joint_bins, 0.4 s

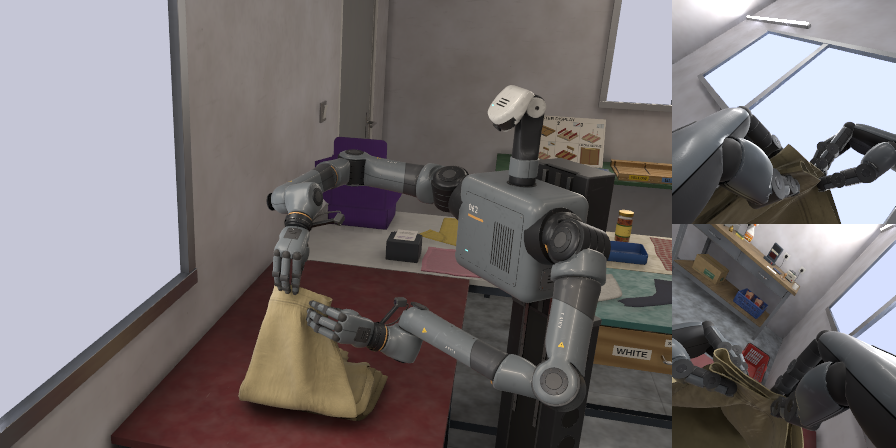R joints 67 76 -64 99 -73 39 161, 586 -104 292, 14 17 -98, 63 75 22, 0, tips 15 36 124, 24 51 125, 6 52 125, -13 48 121. L joints 23 31 -57 116 107 53 -3, 552 -56 256, 60 -78 20, -71 -63 -32, 2, tips 16 -33 125, 24 -51 125, 6 -52 124, -13 -48 121. Torso joints 688. Base. Camera 1131 1182 911, -43 -85 -32, -90 44 3

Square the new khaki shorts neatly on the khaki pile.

81 156 147 154 162 92 81 0 128 128 128 128 128 128 128 128 128 128 128 128 135 132 111 123 109 122 123 0 128 128 128 128 128 128 128 128 128 128 128 128 129 128 128 128
